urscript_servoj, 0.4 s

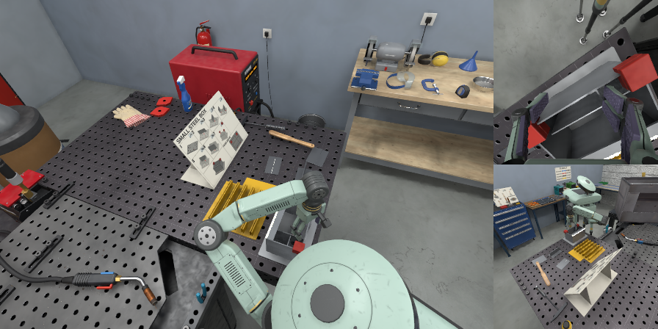R joints 0 112 57 116 54 107 66, 366 -314 107, -1 0 -100, 24 97 0, 90. Torso joints 606. Base. Camera 133 172 1001, 51 -47 -72, -72 -69 -7
servoj([0.0006, 1.9580, 0.9943, 2.0180, 0.9406, 1.8667, 1.1557])
rq_move(63)
set_torso([0.606])
set_base([0.000, 0.000, 0.0000])

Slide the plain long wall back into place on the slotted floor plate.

servoj([-0.0391, 1.9953, 1.0216, 2.0273, 0.9251, 1.8195, 0.9768])
